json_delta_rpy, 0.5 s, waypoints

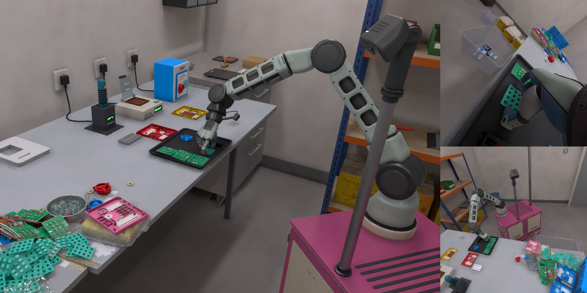R 655 480 6, 1 0 -100, -71 71 -1, 26, tips 13 12 91, 13 65 91, 5 37 55, -8 33 50, -18 33 45. Camera -606 928 688, 84 -33 -44, -33 -94 7

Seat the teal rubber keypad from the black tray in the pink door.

{"arm": {"position": {"x": 0.4, "y": 0.3, "z": 16.1}, "rotation": {"roll": -0.1, "pitch": 0.0, "yaw": 0.0}, "grip": 0.14, "thumb": {"thumb_x": 1.0, "thumb_y": 5.7, "thumb_z": -1.0}, "index": {"index_x": 0.9, "index_y": -5.9, "index_z": -1.0}, "middle": {"middle_x": 0.0, "middle_y": 1.0, "middle_z": -2.2}, "ring": {"ring_x": 0.1, "ring_y": 0.9, "ring_z": -2.2}, "little": {"little_x": -0.1, "little_y": 1.3, "little_z": -1.9}}}
